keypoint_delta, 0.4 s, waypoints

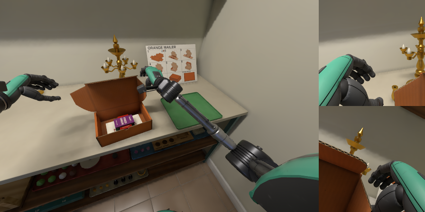R -67 273 508, -46 67 58, -17 -70 69, 43, tips 16 18 124, 21 76 125, 4 76 125, -12 77 121, -28 79 109. L -388 255 360, 33 69 64, 44 49 -75, 44, tips 15 -17 125, 21 -76 125, 4 -76 125, -12 -76 122, -27 -79 109. Base. Head -19 33. Camera 1288, 3 65 76, 100 -5 0

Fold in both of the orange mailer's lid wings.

R497506502494488515502490506t499500500i500500500m500500500r500501500l500500500 L532512506432500536437485513t500499500m500500500l500501500 B500500500
